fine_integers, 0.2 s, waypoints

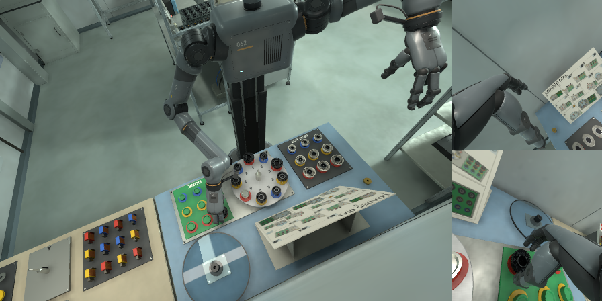R 515 -311 16, 0 0 -100, 94 -34 0, 61, tips 16 7 123, 27 86 125, 6 85 124, -13 41 61. L 501 252 491, 0 0 -100, -100 0 0, 96, tips 17 13 122, 29 -106 123, 6 -107 125, -13 -40 67. Base. Camera 829 -240 932, -55 2 -83, 24 96 -14
51524,-31059,1636,25727,18016,-81,6143,1643,745,12350,2709,8551,12452,560,8525,12441,-1330,4113,6126,50091,25207,49066,22215,-22211,-6,9600,1682,1299,12184,2906,-10598,12349,560,-10690,12459,-1310,-4024,6692,0,0,0

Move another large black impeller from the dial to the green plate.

51029,-29835,4603,25809,17911,-80,6217,1652,700,12348,2752,8546,12450,560,8557,12443,-1335,4034,6509,50105,25194,49074,22216,-22213,-2,9600,1684,1263,12196,2906,-10597,12349,560,-10689,12459,-1308,-4024,6681,-14,1,5
